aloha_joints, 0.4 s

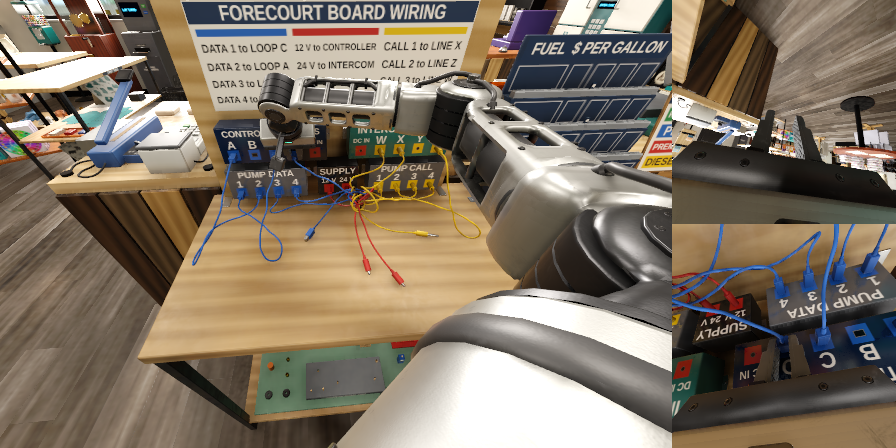R joints 90 47 -90 85 54 -80 77, 607 -338 182, 50 -35 -79, 58 81 0, 15. L joints 68 84 -55 129 68 -73 47, 442 330 243, 65 0 -76, 0 100 0, 27. Torso joints 444. Base. Head -40 43. Camera 100 -51 473, 56 -47 -68, -64 -77 0
[1.192, 1.460, -0.961, 2.256, 1.187, -1.281, 0.816, 0.24, 1.563, 0.819, -1.567, 1.478, 0.936, -1.394, 1.336, 0.13, 0.444, 0.000, 0.000, 0.000, -0.696, 0.751]

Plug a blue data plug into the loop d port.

[1.193, 1.452, -0.961, 2.251, 1.184, -1.286, 0.816, 0.24, 1.561, 0.818, -1.566, 1.463, 0.926, -1.384, 1.327, 0.00, 0.444, 0.000, 0.000, 0.000, -0.694, 0.751]
